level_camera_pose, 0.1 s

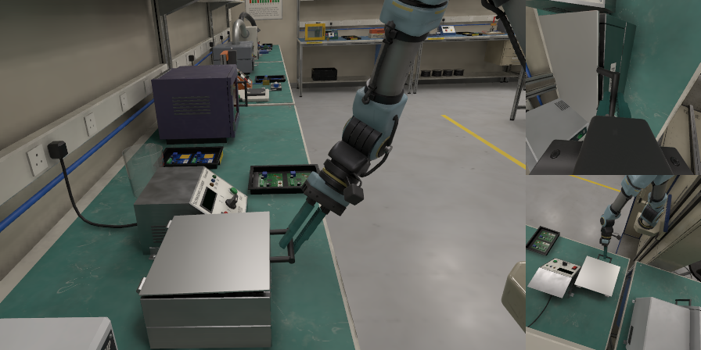R 37 411 605, -57 80 -16, 81 58 -1, 12. Camera 1395, -1 40 91, 100 3 0
R509603401443580484581558499012

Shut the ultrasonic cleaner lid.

R509606401444581483582557500000
